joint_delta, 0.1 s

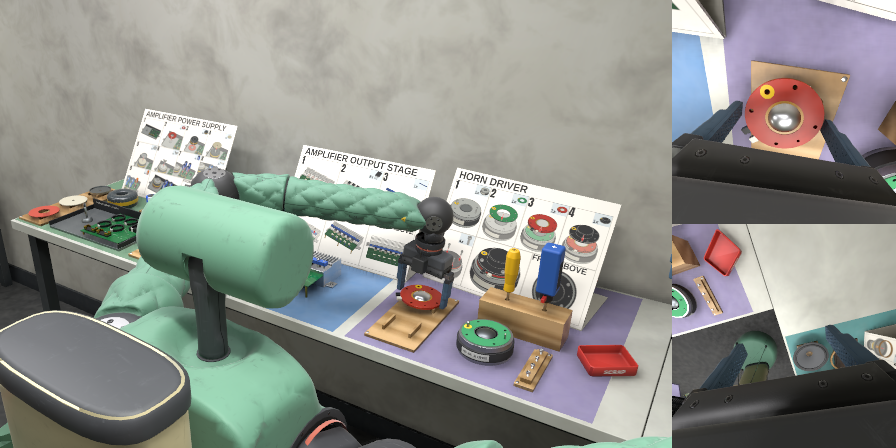R joints 155 65 -132 102 -64 103 -150, 644 -512 336, 0 0 -100, 0 -100 0, 110. L joints 101 31 -101 94 -83 89 -121, 821 80 36, 0 8 -100, -6 -99 -8, 110. Torso joints 454. Camera -435 -538 828, 75 52 -40, 57 -82 0

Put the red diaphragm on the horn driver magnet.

L500500500501498499501500
